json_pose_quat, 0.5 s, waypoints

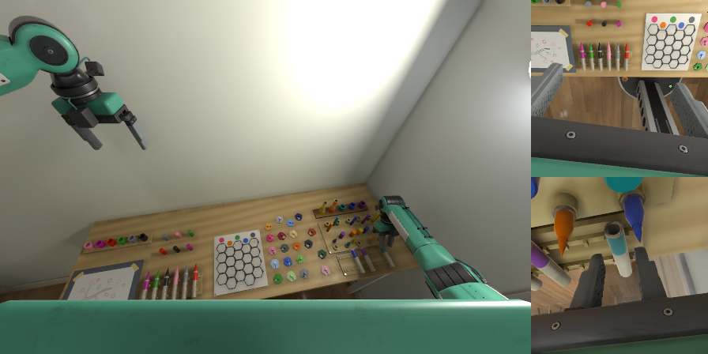R 452 -551 50, -51 -9 -86, 17 -99 0, 31. L 501 365 600, 0 0 -100, 0 -100 0, 110. Base. Head 0 49. Camera 132 0 902, 65 0 -76, 0 -100 0
{"right": {"position": [0.452, -0.551, 0.050], "rotation": [0.024, 0.960, 0.081, -0.265], "gripper": 0.031}, "left": {"position": [0.501, 0.365, 0.600], "rotation": [0.001, 1.000, 0.000, -0.001], "gripper": 0.110}, "base": [0.000, 0.000, 0.000], "head": [-0.002, 0.861]}

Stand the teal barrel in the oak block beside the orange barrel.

{"right": {"position": [0.453, -0.550, 0.024]}, "left": {"position": [0.502, 0.366, 0.599]}, "base": [0.000, 0.000, 0.001]}
